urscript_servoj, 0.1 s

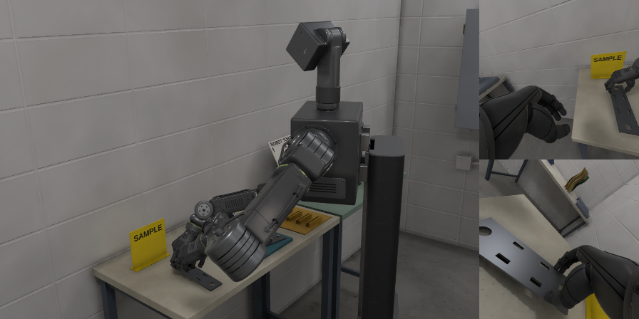R joints 27 15 -35 65 51 -49 -52, 549 -92 38, 12 -5 -99, 47 88 1, 39, tips 12 13 105, 20 64 105, 6 67 105, -8 35 47, -18 35 43. L joints 39 66 -81 132 7 -53 108, 401 154 190, 7 -44 -89, -98 -19 1, 14, tips 13 -26 104, 20 -52 105, 5 -52 105, -9 -33 56, -18 -33 50. Torso joints 937. Base. Camera -82 1283 870, 28 -92 -29, -96 -28 -3
servoj([0.4643, 0.2668, -0.6171, 1.1271, 0.8858, -0.8467, -0.9068]) # right
rq_move(131) # right
set_thumb([0.012, 0.013, 0.105]) # right
set_index([0.020, 0.064, 0.105]) # right
set_middle([0.006, 0.067, 0.105]) # right
set_ring([-0.008, 0.035, 0.047]) # right
set_little([-0.018, 0.035, 0.043]) # right
servoj([0.6796, 1.1432, -1.4115, 2.3016, 0.1286, -0.9202, 1.8920]) # left
rq_move(212) # left
set_thumb([0.013, -0.026, 0.104]) # left
set_index([0.020, -0.052, 0.105]) # left
set_middle([0.005, -0.052, 0.105]) # left
set_ring([-0.009, -0.033, 0.056]) # left
set_little([-0.018, -0.033, 0.050]) # left
set_torso([0.937])
set_base([0.000, 0.000, 0.0000])

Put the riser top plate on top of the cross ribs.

servoj([0.4114, 0.2932, -0.5909, 1.2040, 0.8000, -0.8323, -0.7733]) # right
rq_move(179) # right
set_thumb([0.017, 0.050, 0.091]) # right
set_index([0.018, 0.045, 0.100]) # right
set_middle([0.005, 0.048, 0.099]) # right
set_ring([-0.008, 0.034, 0.047]) # right
set_little([-0.018, 0.034, 0.044]) # right
servoj([0.6790, 1.1434, -1.4116, 2.3019, 0.1274, -0.9204, 1.8925]) # left
rq_move(210) # left
set_index([0.020, -0.053, 0.105]) # left
set_little([-0.017, -0.033, 0.050]) # left
set_base([0.000, 0.000, 0.0001])
